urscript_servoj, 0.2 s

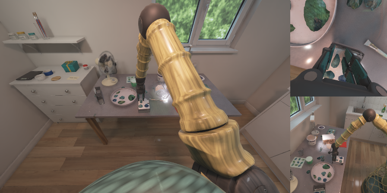R joints 125 2 -5 94 7 -31 9, 797 -286 825, 0 1 -100, -33 -94 -1, 31. Torso joints 634. Base. Head -24 42. Camera 127 -34 1489, 68 -30 -67, -41 -91 0
servoj([2.1776, 0.0372, -0.0897, 1.6319, 0.1148, -0.5448, 0.1602])
rq_move(185)
set_torso([0.634])
set_base([0.000, 0.000, 0.0000])
set_head([-0.4180, 0.7318])

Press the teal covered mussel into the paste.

servoj([2.1929, 0.0361, -0.0913, 1.6367, 0.1139, -0.5551, 0.1607])
set_base([0.000, 0.000, 0.0001])
